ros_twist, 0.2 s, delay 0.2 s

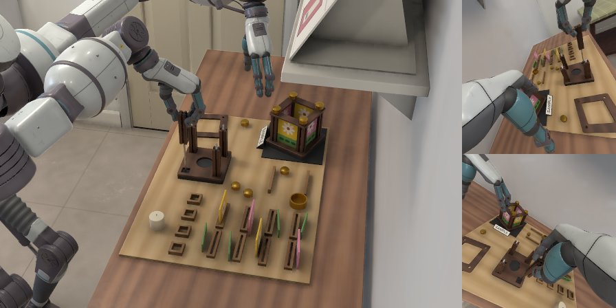R 607 211 206, 0 4 -100, 95 31 1, 13, tips 21 40 153, 34 73 155, 8 74 154. L 652 513 167, 0 -2 -100, -72 70 -1, 119, tips 21 14 152, 30 -130 154, 6 -130 154. Base. Camera 1351 -858 1114, -39 68 -62, 87 49 0

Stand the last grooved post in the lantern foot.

right_twist: {linear: {x: 0.000, y: 0.000, z: -0.134}, angular: {x: 0.00, y: 0.00, z: 0.00}}
right_gripper: {position: 0.000}
right_thumb: {thumb_x: 0.000, thumb_y: 0.000, thumb_z: 0.000}
right_index: {index_x: 0.000, index_y: 0.000, index_z: 0.000}
right_middle: {middle_x: 0.000, middle_y: 0.000, middle_z: 0.000}
left_twist: {linear: {x: 0.000, y: 0.000, z: 0.000}, angular: {x: 0.00, y: 0.00, z: 0.00}}
left_gripper: {position: 0.119}
left_thumb: {thumb_x: 0.000, thumb_y: 0.000, thumb_z: 0.000}
left_index: {index_x: 0.000, index_y: 0.000, index_z: 0.000}
left_middle: {middle_x: 0.000, middle_y: 0.000, middle_z: 0.000}
cmd_vel: {linear: {x: 0.000, y: 0.000}, angular: {z: 0.00}}
